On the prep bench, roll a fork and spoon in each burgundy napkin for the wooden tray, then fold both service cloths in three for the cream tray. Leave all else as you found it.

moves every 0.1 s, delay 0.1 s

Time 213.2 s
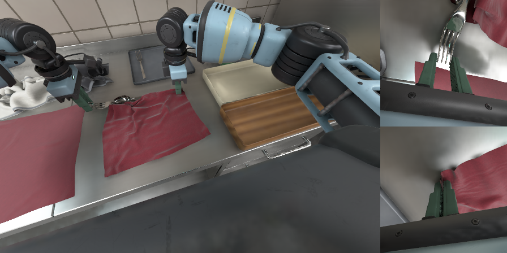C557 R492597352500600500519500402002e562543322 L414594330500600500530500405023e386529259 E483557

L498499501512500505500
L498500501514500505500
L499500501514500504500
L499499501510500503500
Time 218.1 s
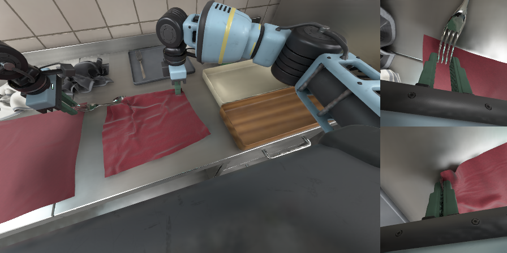C557 R491597352499600500519500402002e562543322 L402594327494598521529522407023e375528245 E483557

L497500498495500498500
L498501498493500498500
L498500499
L499500500499500499500
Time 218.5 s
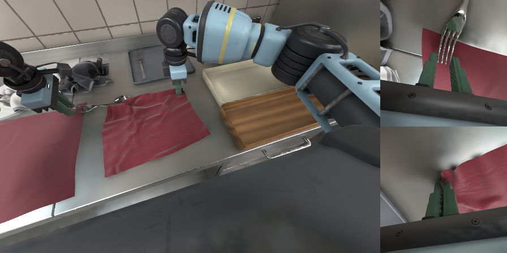C557 R492597352500600500519500402002e562543322 L400594326495599514530515406023e376528247 E483557

hold
hold
L499500499497500499500
L497500498494500498500
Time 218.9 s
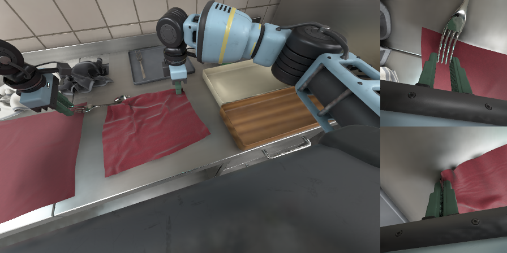C557 R492597352500600500519500402002e562543322 L400594326496599513530514406023e376528247 E483557

L497500499494500498500
L497499499496500499500
L496499499500500500500
L496500499503500501500
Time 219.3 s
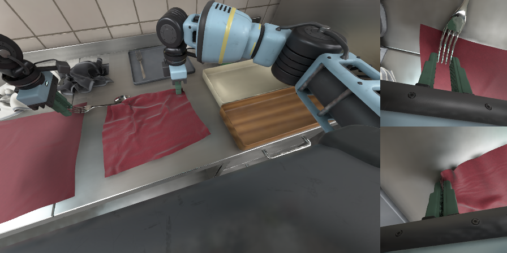C557 R492597352500600500519500402002e562543322 L398594326498600505530506405023e378529249 E483557

L496500499505500502500
L496499500507500502500e493497489
L496499499507500502500e494496488
L496500499507500502500
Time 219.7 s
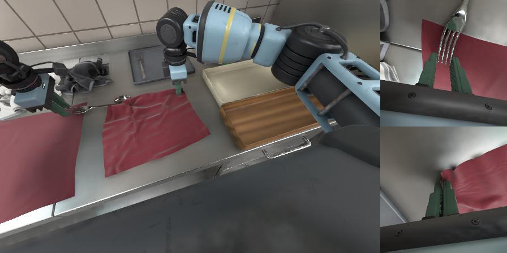C557 R492597352500600500519500402002e562543322 L396594326496599512530513405023e375529246 E483557

L496501499506500501500
L496499500504500501500
L496499499500500500500
L497500498498500499500
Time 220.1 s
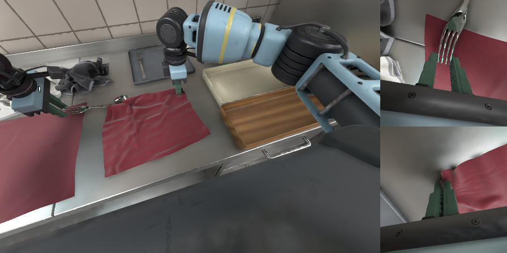C557 R492597352500600500519500402002e562543322 L395594325494598521529522407023e373528241 E483557

L497500498495500499500
L496500498493500498500
hold
hold
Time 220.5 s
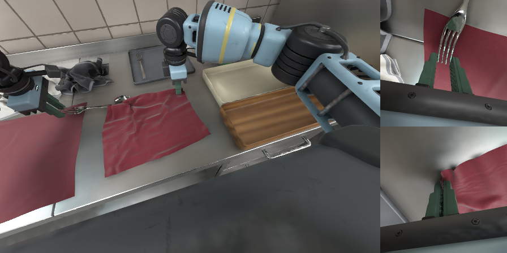C557 R492597352500600500519500402002e562543322 L393593324495599516530516406023e374528243 E483557

hold
L497498499499500500500
L493496497
L491494495499500499500
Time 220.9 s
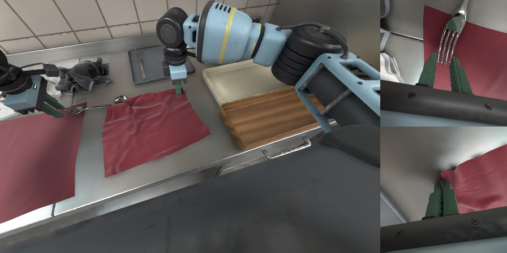C557 R492597352500600500519500402002e562543322 L392593324496599513530513405023e374528243 E483557

L490493494498500499500
L488493494497500499500
L487494494
L485495493498500499500
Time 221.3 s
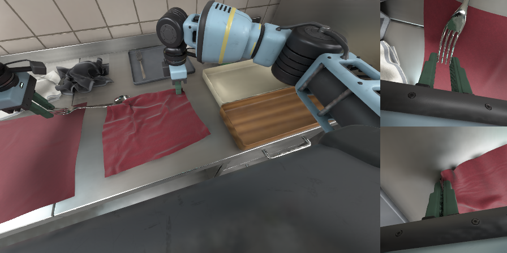C557 R492597352500600500519500402002e562543322 L387590321497600509530510405023e373528241 E483557

L483497491497500499500
L481499489497500499500
L479500487497500499500
L476501484497499499500
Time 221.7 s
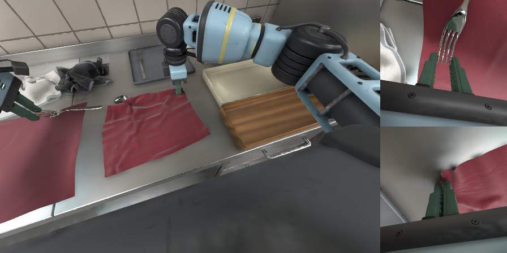C557 R492597352500600500519500402002e562543322 L380589318498600506530506405023e371528238 E483557

L473501480497499499500e494498485
L472501477497500499500e493498483
L471501477497500499500
L471502477497500499500
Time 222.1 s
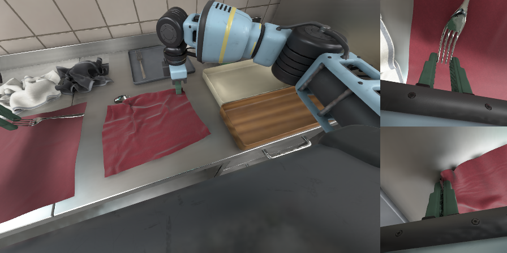C557 R492597352500600500519500402002e562543322 L367589308500600501530501405023e368528231 E483557

L473503476496500499500
L477502479497500500500
L480503482497500500500
L484503486497500499500
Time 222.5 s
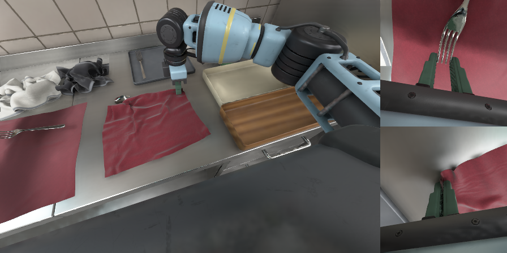C557 R492597352500600500519500402002e562543322 L356591299501600496530496405023e366530225 E483557

L489503490497500499500
L492503493
L494504495
L495505496
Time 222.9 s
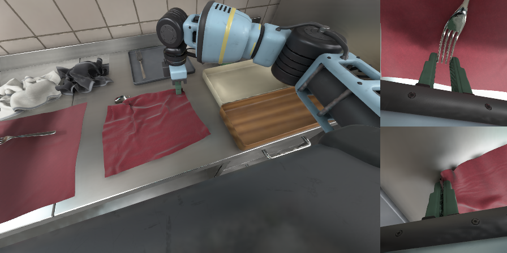C557 R492597352500600500519500402002e562543322 L351592294502600493530493405023e365531223 E483557

L496506497
L497506498
L498506499
L499505500
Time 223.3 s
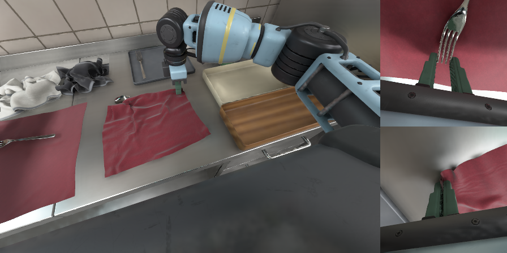C557 R492597352500600500519500402002e562543322 L349595293502600493530493405023e365532222 E483557

L500504500
L500502500
hold
hold
E502500
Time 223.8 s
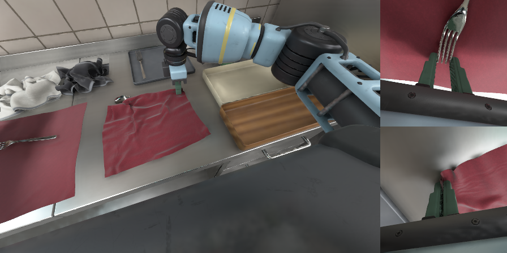C557 R492597352500600500519500402002e562543322 L349596293502600493530493405023e365533222 E483557

E518498
E548496
E580493
E602492
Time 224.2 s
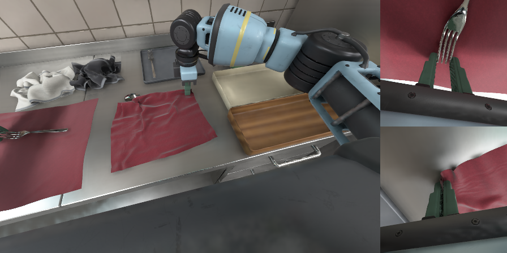C557 R506597352500600500508500400002e572543314 L357597310501600493519493402023e364533237 E489557

E605491
E588493
E556495
hold
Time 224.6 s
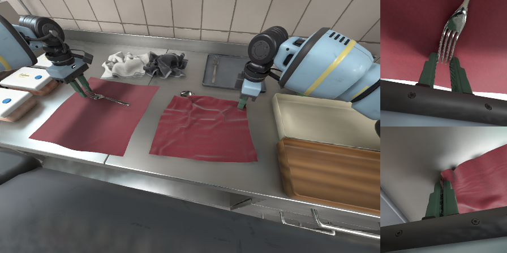C555 R554598339500600500466500406002e600544277 L402597362498600493477493403023e378534293 E514555

hold
hold
hold
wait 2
L500501500500499499500
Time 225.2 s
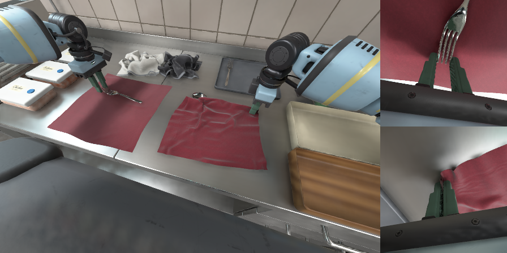C554 R561598336500600500460500408002e602544271 L410597368498600493471493404023e382534300 E517554

L500501499500498499500
L500502499500496500500
L501502499500496501500
L501503500500496500500
